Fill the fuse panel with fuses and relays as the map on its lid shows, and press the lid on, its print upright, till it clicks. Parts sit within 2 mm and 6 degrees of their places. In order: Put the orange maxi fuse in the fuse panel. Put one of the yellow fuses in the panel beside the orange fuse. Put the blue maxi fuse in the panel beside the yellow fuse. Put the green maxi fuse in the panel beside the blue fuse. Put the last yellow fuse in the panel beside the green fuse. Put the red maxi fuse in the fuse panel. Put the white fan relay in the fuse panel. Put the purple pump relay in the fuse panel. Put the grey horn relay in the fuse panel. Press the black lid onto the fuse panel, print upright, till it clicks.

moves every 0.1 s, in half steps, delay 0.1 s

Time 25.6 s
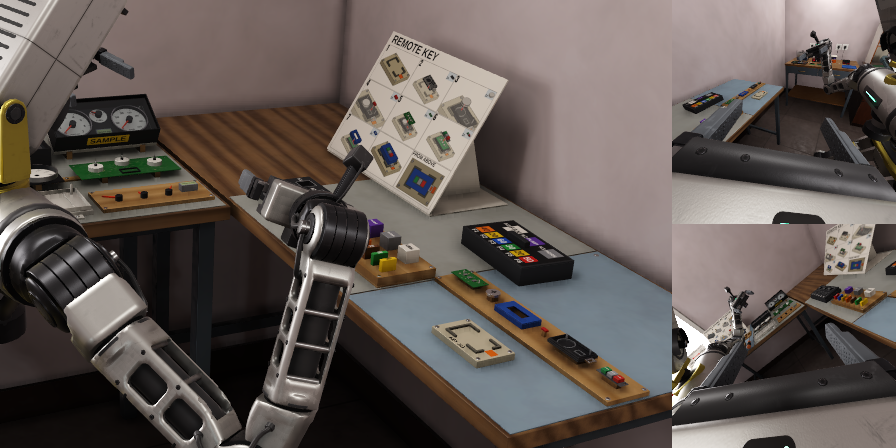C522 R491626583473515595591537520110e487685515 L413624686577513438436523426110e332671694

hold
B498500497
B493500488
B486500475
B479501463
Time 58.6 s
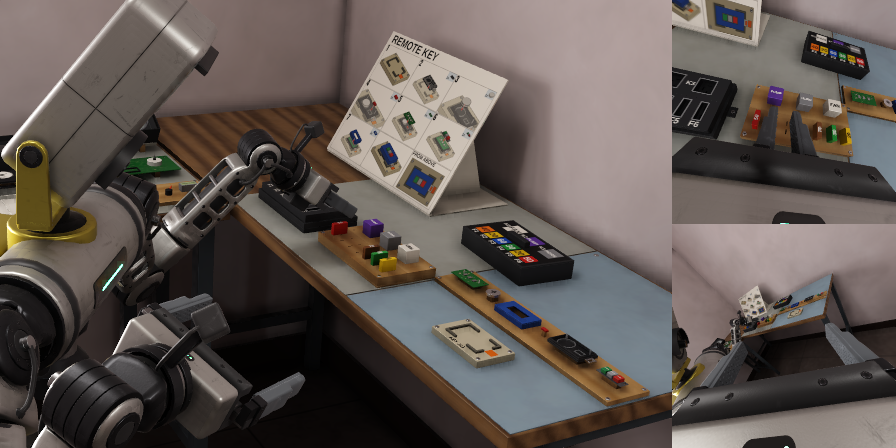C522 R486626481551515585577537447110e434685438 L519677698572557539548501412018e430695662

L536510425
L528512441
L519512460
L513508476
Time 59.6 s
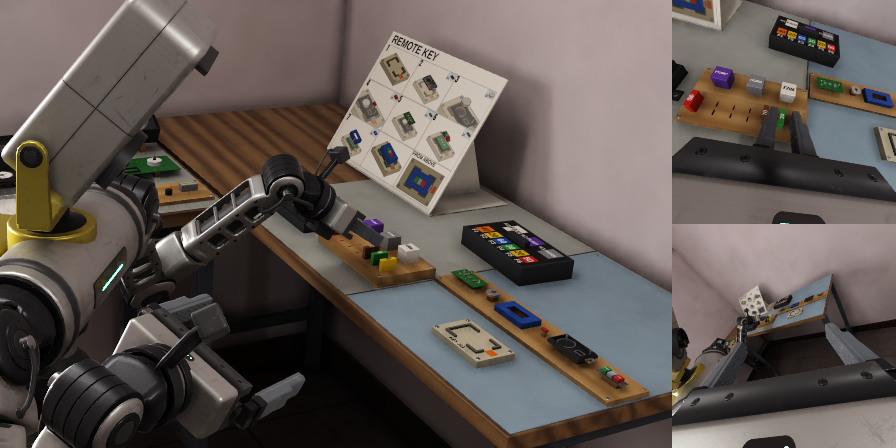C522 R486626481551515585577537447110e434685438 L528680681572558539548500412018e434696662

L516524508
L518528510
L516528508
L512522504
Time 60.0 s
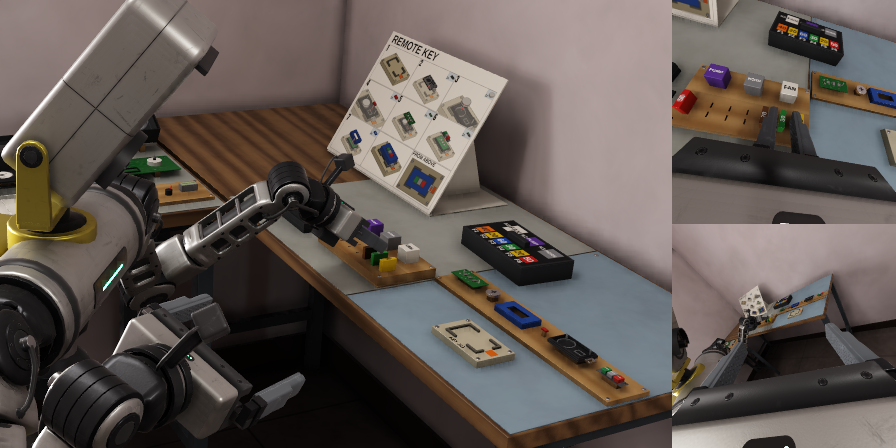C522 R486626481551515585577537447110e434685438 L531685683572558539548500412018e434697661

L506514502
L502506502
hold
hold
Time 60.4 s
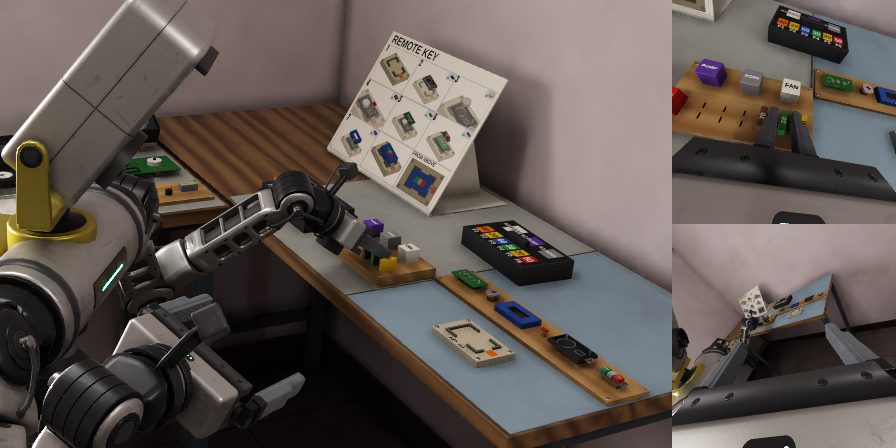C522 R486626481551515585577537447110e434685438 L532688683572558539548500412018e433697660

L500500500500500500482
hold
hold
hold
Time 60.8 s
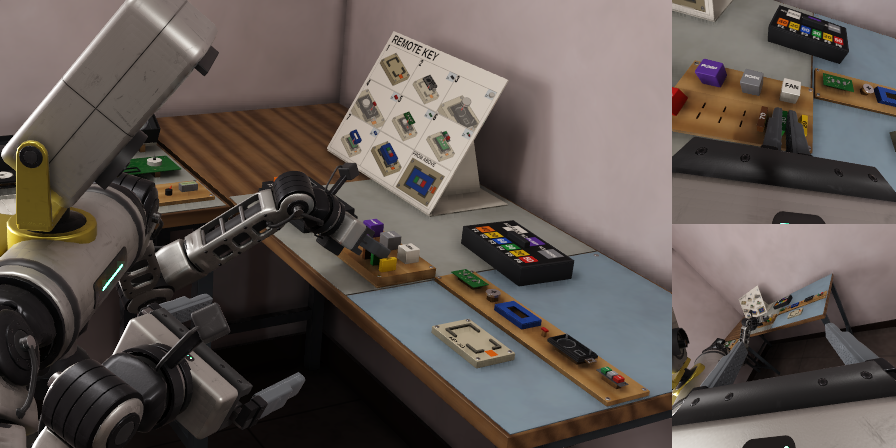C522 R486626481551515585577537447110e434685438 L532688683572558539548500412007e433697660

L500498500
L500490500
L500476500
L500462500
L498452502
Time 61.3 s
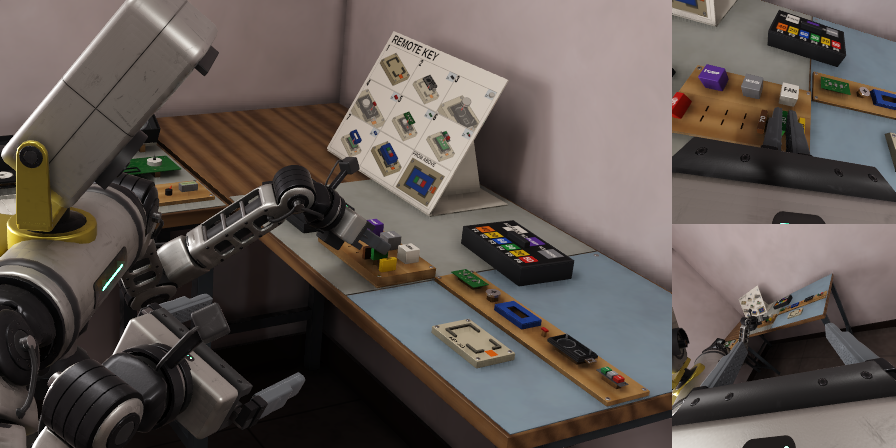C522 R486626481551515585577537447110e434685438 L532683683572557539548500412007e435695662

L494446512
L485448528
L471468553
L460486573
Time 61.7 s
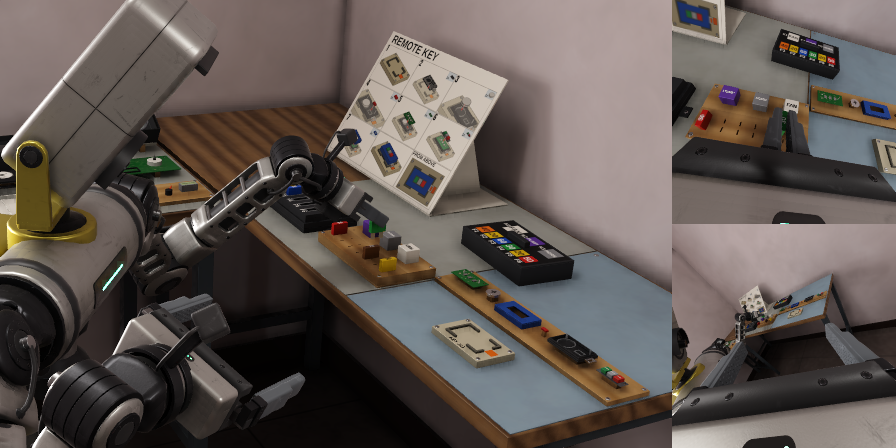C522 R486626481551515585577537448110e434685438 L528673690572558539548500412007e437691666

L452498585
L450500591
L450502593
L450502593
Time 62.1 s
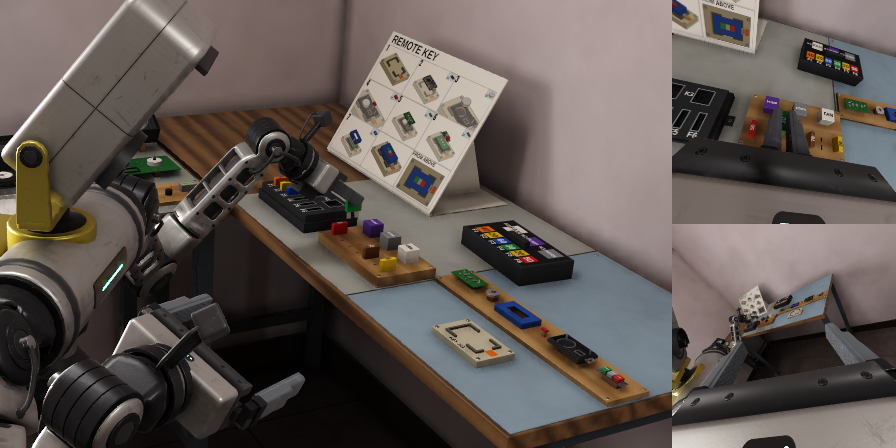C522 R486626481551515585577537448110e434685438 L518673709572558539547500412007e432692665

L450500591
L450500591
L450500591
L450500589
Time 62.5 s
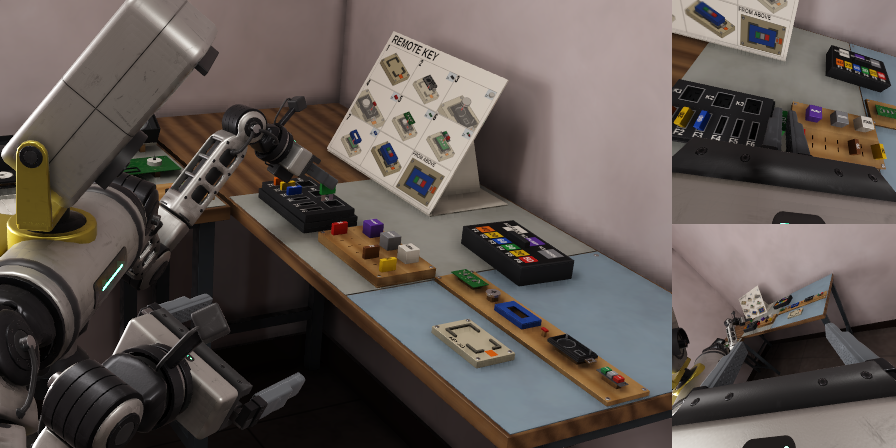C522 R486626481551515585577537448110e434685438 L506673729572558539547499412007e430689668

L456502581
L462508569
L475518547
L485526526
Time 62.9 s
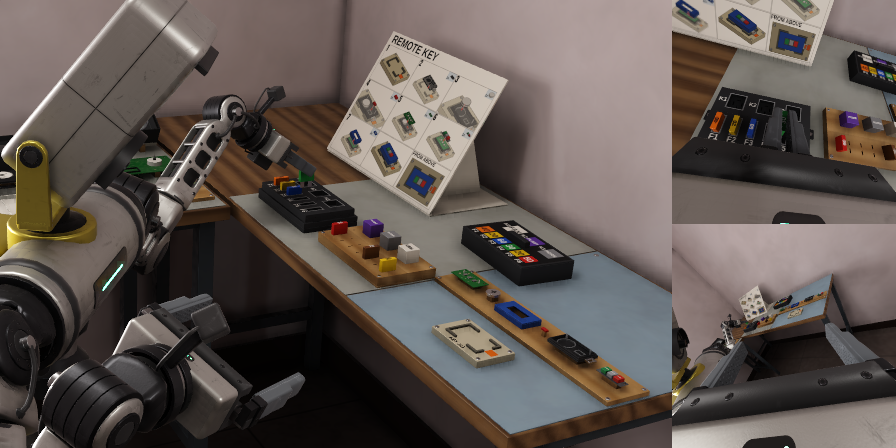C522 R486626481551515585577537448110e434685438 L498675744572557539548500412007e430684671

L494524510
L498514502
L500508500
hold
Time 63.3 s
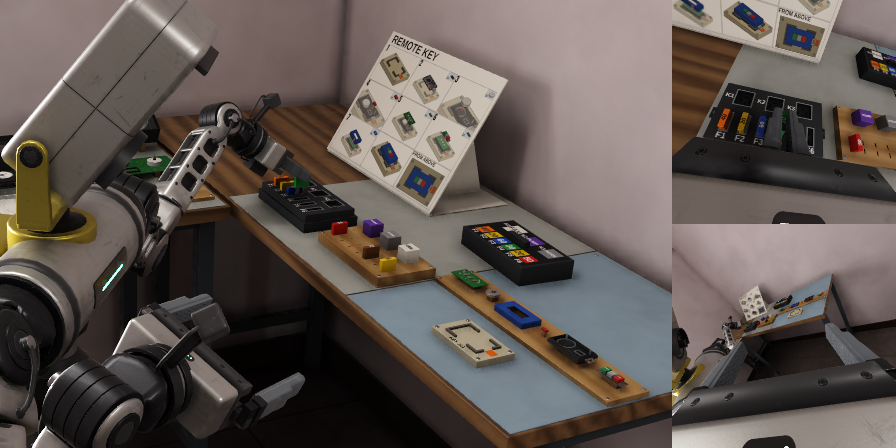C522 R486626481551515585577537448110e434685438 L497678745572557539548500412007e429686670

hold
hold
L500510498
L500520498
L500524500e504514490
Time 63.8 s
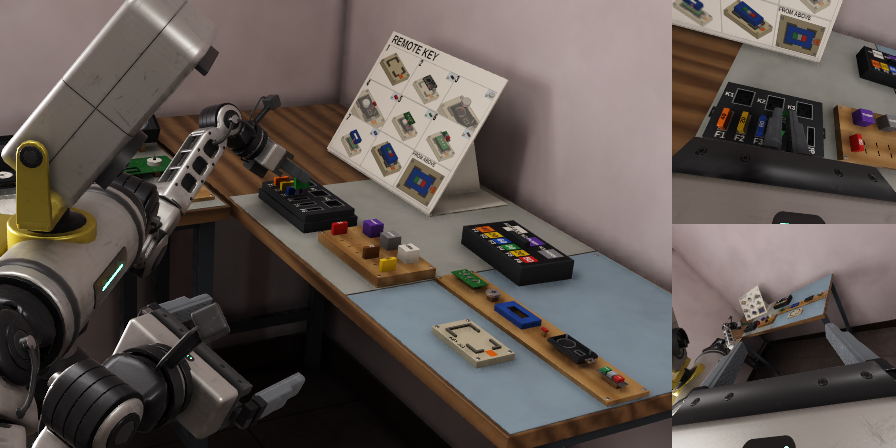C522 R486626481551515585577537447110e434685438 L497680745572558539548500412007e429687669

L500524500
L500524500
L500526500
L500532500496500504500
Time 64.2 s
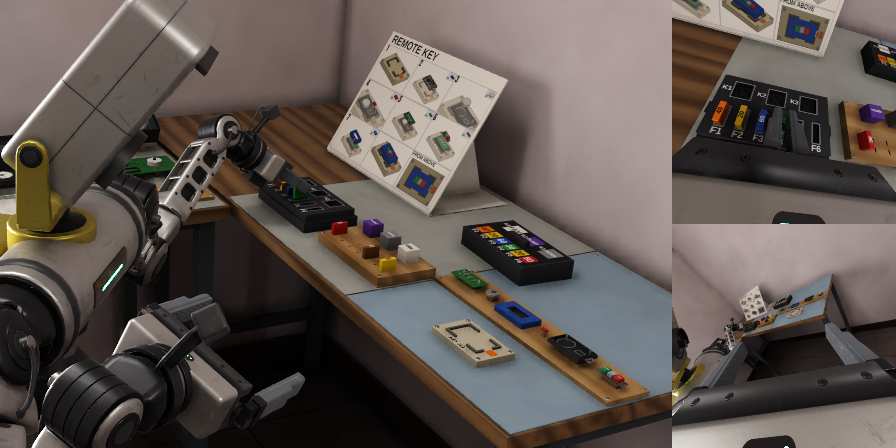C522 R486626481551515585577537448110e434685438 L497684745572557540548501412007e429689667

L500538500496500506500
L500548500
L500556500494500508500
L500554500
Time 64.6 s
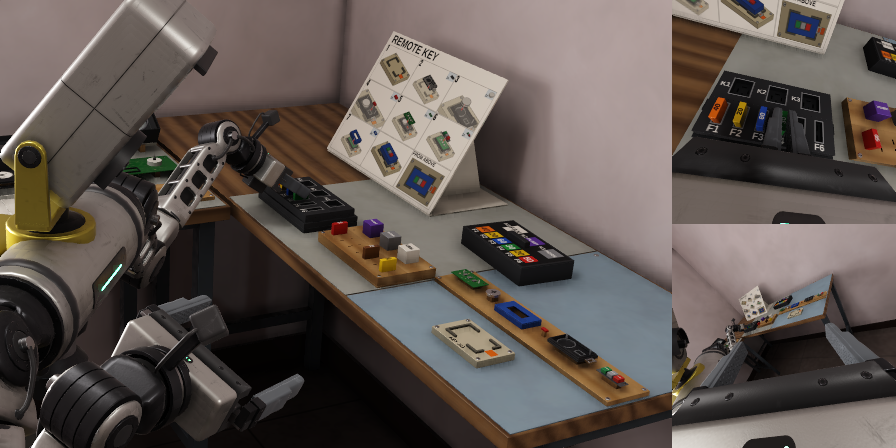C522 R486626480551515585577537448110e434685438 L497686745572557540548501412007e429690667

L500550500
L498536500492500506500
L498520500494500504500
L500508500496500502500
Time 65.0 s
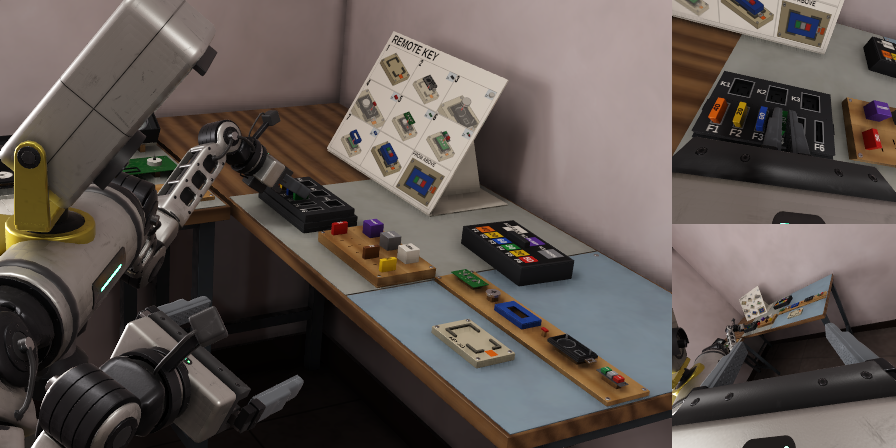C522 R486626481551515585577537448110e434685438 L497686745572557540548501412007e429690667

L500500498
L500498498
hold
hold
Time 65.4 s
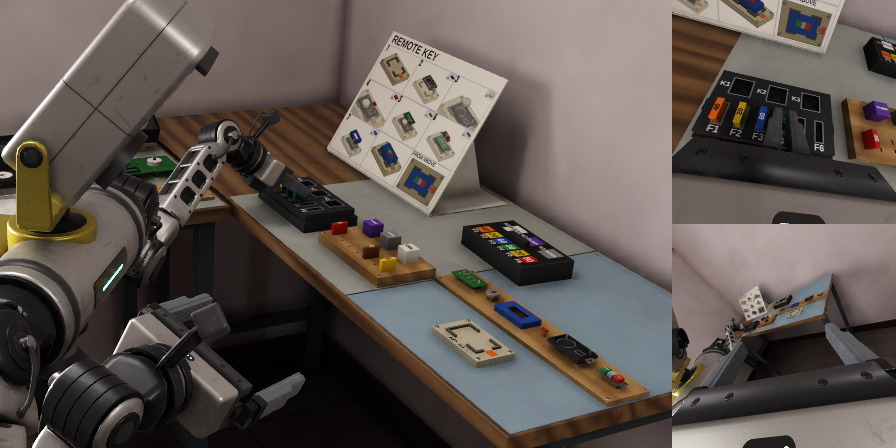C522 R486626481551515585577537447110e434685438 L497686745572557540548501412007e429689667

L500498498498500500511
hold
hold
hold
hold
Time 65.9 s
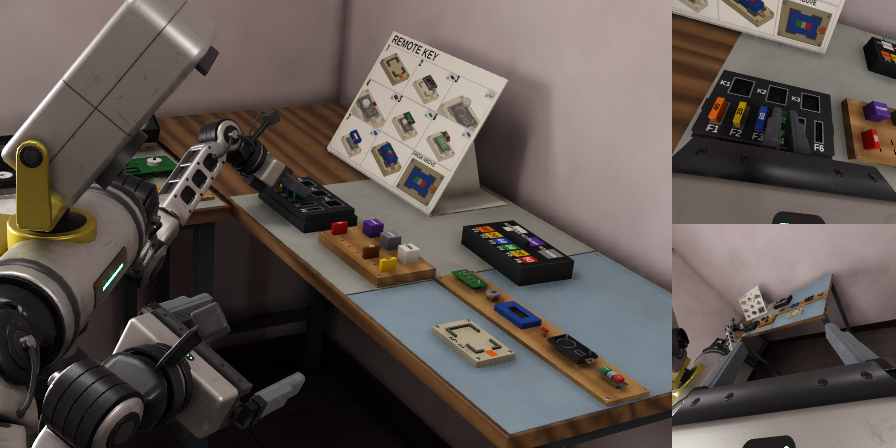C522 R486626481551515585577537447110e434685438 L497686745572557539548500412018e429689667

hold
L500492502
L500478500
L502466492
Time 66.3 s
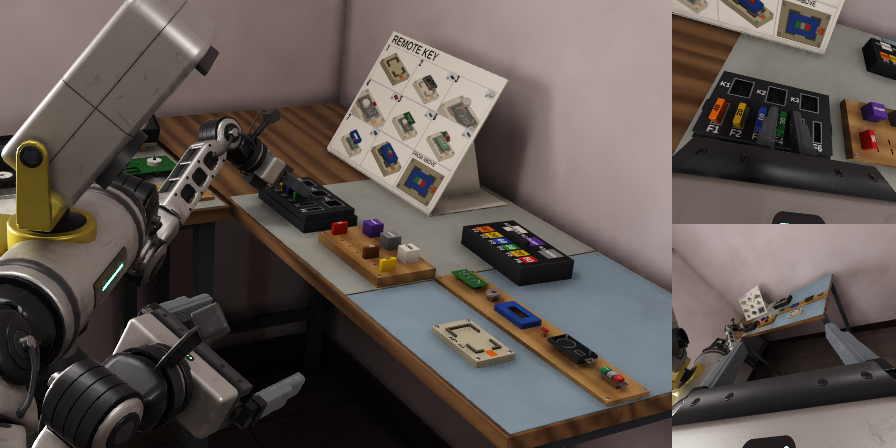C522 R486626481551515585577537447110e434685438 L497682745572558539548500412018e429688668

L509460478
L521468459
L532484435e504522484
L538496417
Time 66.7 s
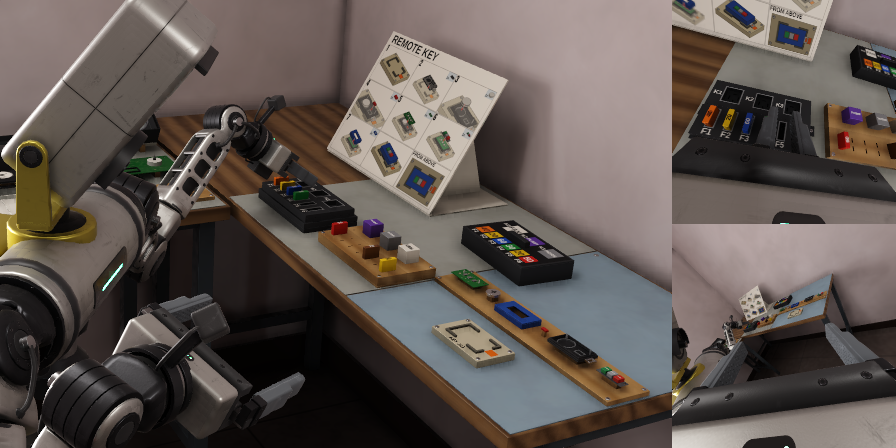C522 R486626481551515585577537447110e434685438 L501677736572558539548500412018e429689667

L544500409
L547500405
L545502403
L545500405
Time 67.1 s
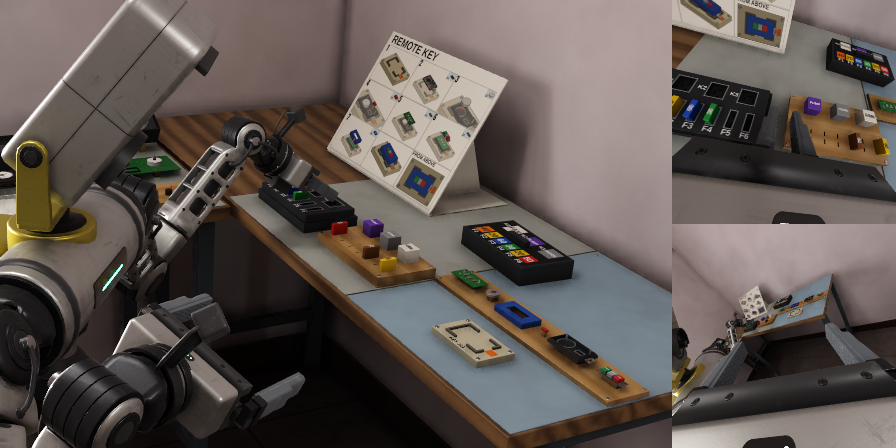C522 R486626481551515585577537447110e434685438 L511677715572558539548500412018e430695663

L547500405
L547502405
L545502405
L544504407
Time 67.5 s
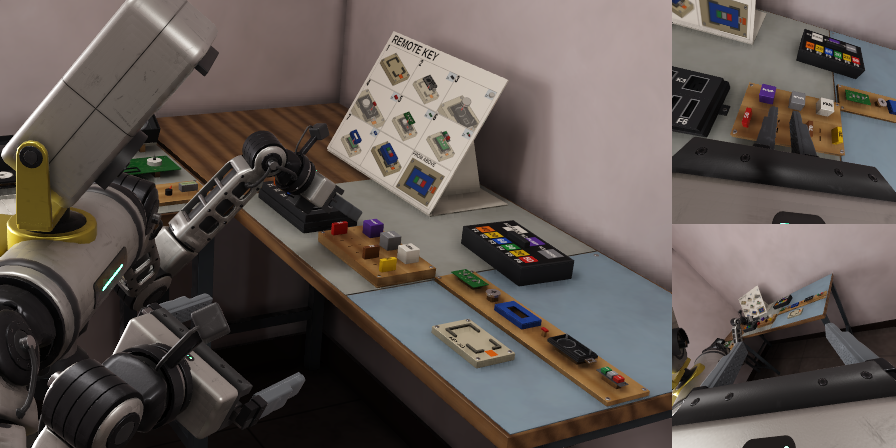C522 R486626481551515585577537447110e434685438 L521677695572558539548500412018e433696661

L542508413e528504495
L536512427
L528514441
L519510458
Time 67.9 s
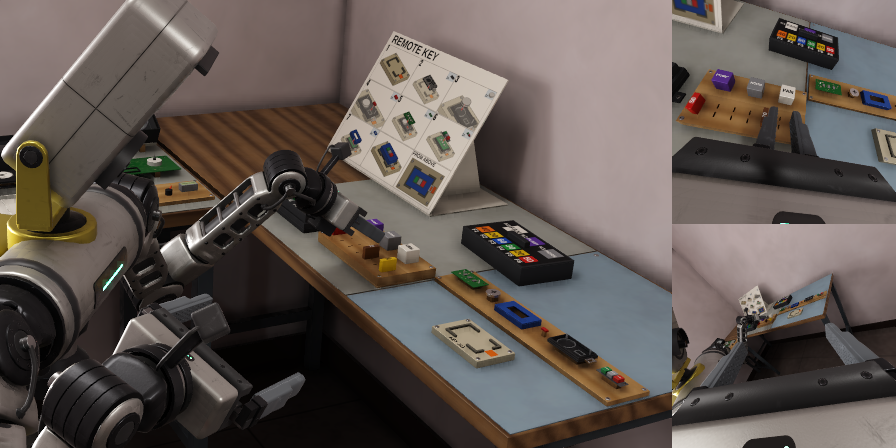C522 R486626481551515585577537447110e434685438 L529679678572558539548500412018e438697660

L511506476
L504504490
hold
hold
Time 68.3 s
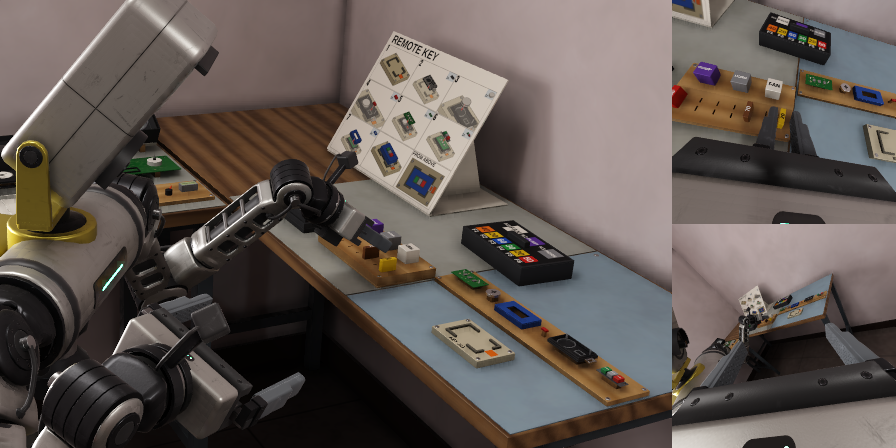C522 R486626481551515585577537447110e434685438 L531680675572558539548500412018e439697660

L510512504
L518524508
L520528509
L516528508
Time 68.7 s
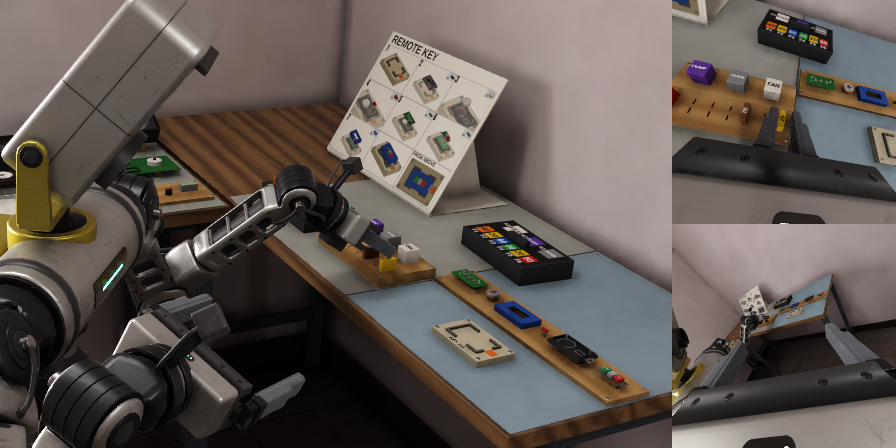C522 R486626481551515585577537447110e434685438 L534684676572558539548500412018e439698659

L512524506
L506514504
L502506502
L500502500
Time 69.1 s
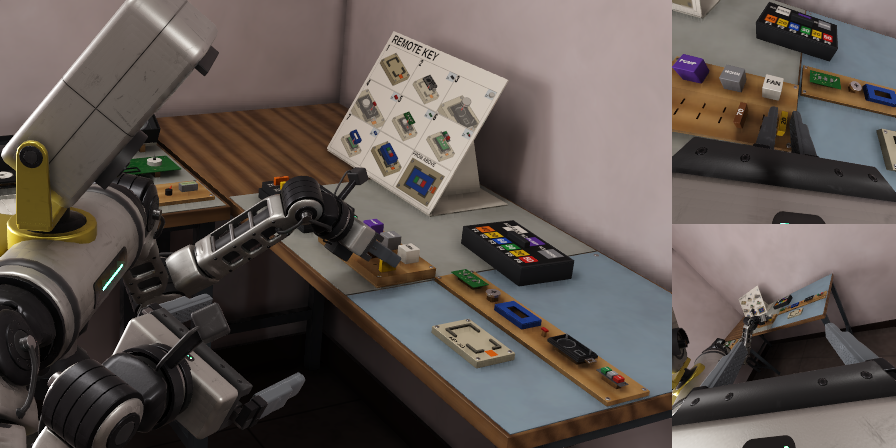C522 R486626481551515585577537447110e434685438 L536688677572558539548500412018e438699658

hold
L500500500500500500482
hold
hold
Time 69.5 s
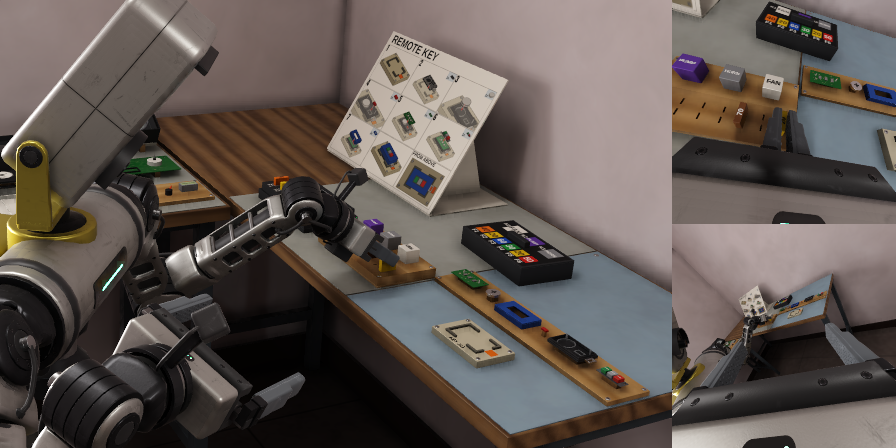C522 R486626481551515585577537447110e434685438 L536688677572558539548500412007e438699658

hold
L500498500
L500490500
L500476500
L500462500
L498452502
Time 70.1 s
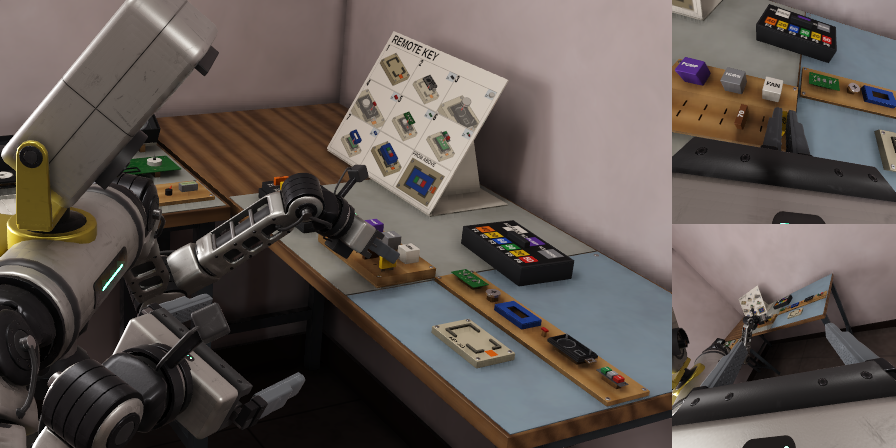C522 R486626481551515585577537447110e434685438 L536684677572558539548500412007e440697660

L494446512
L485446528
L471466551
L458488573
